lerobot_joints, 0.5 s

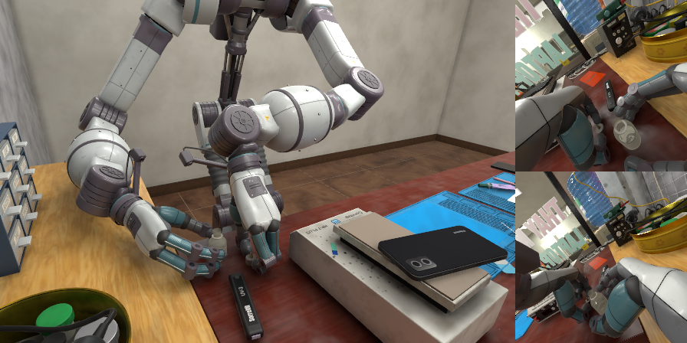R joints 10 34 7 98 95 -36 8, 624 -356 23, 31 86 -41, 94 -34 0, 52, tips 22 22 153, 34 95 155, 9 94 154. L joints 75 -3 -85 78 12 -83 83, 671 -294 -2, 5 0 -100, -100 -1 -5, 11, tips 23 -35 133, 27 -78 135, 8 -55 93. Torso joints 482. Camera 1063 -510 365, -81 45 -38, 48 88 2
{"right_j1.pos": 9.8, "right_j2.pos": 33.9, "right_j3.pos": 7.2, "right_j4.pos": 97.7, "right_j5.pos": 94.8, "right_j6.pos": -35.8, "right_j7.pos": 8.4, "right_grip.pos": 44, "right_thumb_x.pos": 21.5, "right_thumb_y.pos": 21.8, "right_thumb_z.pos": 153.1, "right_index_x.pos": 33.8, "right_index_y.pos": 94.6, "right_index_z.pos": 154.7, "right_middle_x.pos": 9.0, "right_middle_y.pos": 93.9, "right_middle_z.pos": 154.3, "left_j1.pos": 75.2, "left_j2.pos": -2.7, "left_j3.pos": -85.1, "left_j4.pos": 78.2, "left_j5.pos": 12.2, "left_j6.pos": -82.6, "left_j7.pos": 83.4, "left_grip.pos": 9, "left_thumb_x.pos": 23.4, "left_thumb_y.pos": -35.3, "left_thumb_z.pos": 133.0, "left_index_x.pos": 26.5, "left_index_y.pos": -78.1, "left_index_z.pos": 135.2, "left_middle_x.pos": 8.4, "left_middle_y.pos": -54.5, "left_middle_z.pos": 93.0, "t1.pos": 482.0}

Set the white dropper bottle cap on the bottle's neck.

{"right_j1.pos": 9.9, "right_j2.pos": 34.0, "right_j3.pos": 7.1, "right_j4.pos": 97.5, "right_j5.pos": 94.7, "right_j6.pos": -35.8, "right_j7.pos": 8.5, "right_grip.pos": 44, "right_thumb_x.pos": 21.6, "right_thumb_y.pos": 21.6, "right_thumb_z.pos": 153.1, "right_index_x.pos": 33.8, "right_index_y.pos": 94.9, "right_index_z.pos": 154.7, "right_middle_x.pos": 8.7, "right_middle_y.pos": 95.6, "right_middle_z.pos": 154.9, "left_j1.pos": 75.2, "left_j2.pos": -2.8, "left_j3.pos": -85.2, "left_j4.pos": 78.0, "left_j5.pos": 12.1, "left_j6.pos": -82.5, "left_j7.pos": 83.5, "left_grip.pos": 6, "left_thumb_x.pos": 23.7, "left_thumb_y.pos": -37.6, "left_thumb_z.pos": 132.8, "left_index_x.pos": 26.6, "left_index_y.pos": -73.2, "left_index_z.pos": 134.9, "left_middle_x.pos": 8.3, "left_middle_y.pos": -54.5, "left_middle_z.pos": 93.1, "t1.pos": 481.8}
